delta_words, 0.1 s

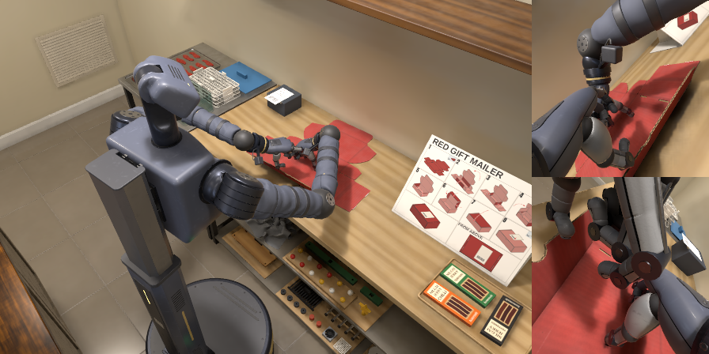R 100 1160 1251, 1 100 1, -69 0 72, 61, tips 8 -4 124, 13 98 125, 6 44 72, -10 40 65, -22 40 59. L 46 1090 1179, 36 93 10, -90 37 -24, 29, tips 16 -16 107, 16 -77 108, 6 -43 75, -10 -40 67, -21 -39 60. Base. Camera 1975, -3 70 71, 100 5 0

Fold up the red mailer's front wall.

R right 1 down 8 near 3 tipnear 1 close 5t507506501i502493501m500500500r500500500l500500499 L left 28 up 5 away 5 tipnear 1 cw 6 tipleft 4 open 1t499500500i500500500m500500500l500500500 B500500500
